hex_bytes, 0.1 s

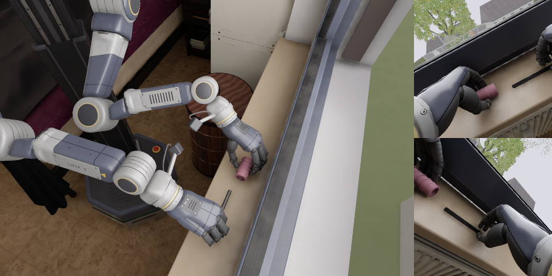R 8 614 164, 26 95 -17, 88 -30 -36, 10, tips 15 35 124, 21 60 125, 4 60 125, -13 54 122, -27 56 109. L 96 611 322, 8 94 -34, -86 24 45, 34, tips 15 -22 124, 21 -71 126, 4 -71 125, -12 -71 121, -28 -68 109. Camera 1517, -1 82 57, 100 1 0

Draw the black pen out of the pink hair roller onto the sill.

7EF81476D7EB81B809C287FF8107F68007E07FF8007DF7FB7F384080D7FF7F280081C7F47738007F97E68C47FF7DF7FD8008227FA8008167FE80082080080080F800
